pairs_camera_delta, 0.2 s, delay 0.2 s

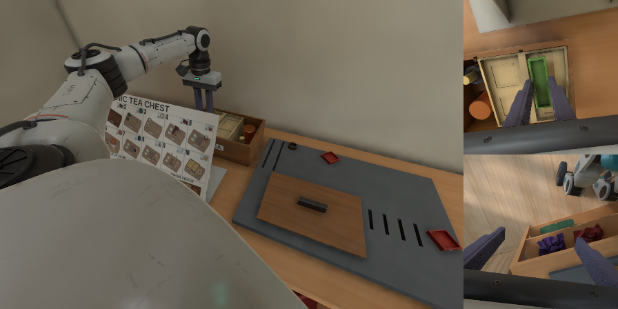R 367 325 -4, 0 72 69, -66 -52 54, 128. L -102 -154 726, 0 72 69, -92 -28 29, 29. Base. Head 49 44. Camera 533, 0 -72 -69

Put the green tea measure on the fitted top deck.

R: position x=+0 y=+0 z=+0 | L: position x=-14 y=+1 z=+10 rotation rx=+0.2 ry=-0.2 rz=+0.2 grip=-28 | base forward=+0 left=+0 turn_left=+0.0
